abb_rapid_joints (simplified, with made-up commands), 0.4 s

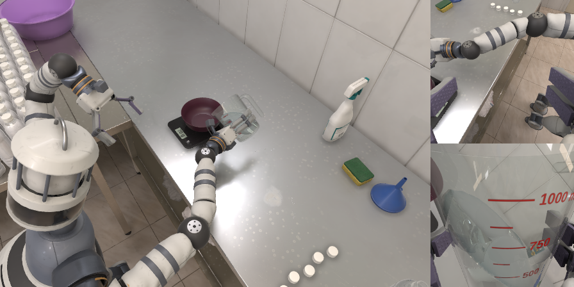R joints 105 -6 91 51 -4 34 40, 710 131 115, 93 37 -5, 28 -58 77, 113. L joints 152 69 107 117 133 80 3, 306 153 289, 36 -65 -67, -89 -46 -3, 120. Torso joints 389. Camera 183 -464 921, 36 52 -77, 83 -56 1
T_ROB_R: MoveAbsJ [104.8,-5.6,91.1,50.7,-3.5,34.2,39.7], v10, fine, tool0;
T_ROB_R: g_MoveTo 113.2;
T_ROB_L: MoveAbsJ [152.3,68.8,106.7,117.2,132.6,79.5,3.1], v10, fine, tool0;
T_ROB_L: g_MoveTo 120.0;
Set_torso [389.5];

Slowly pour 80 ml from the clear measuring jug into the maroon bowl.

T_ROB_R: MoveAbsJ [105.9,-6.1,89.5,50.8,-2.5,35.1,37.1], v20, fine, tool0;
T_ROB_R: g_MoveTo 101.9;
T_ROB_L: MoveAbsJ [152.3,68.8,106.7,117.3,132.6,79.5,3.2], v10, fine, tool0;
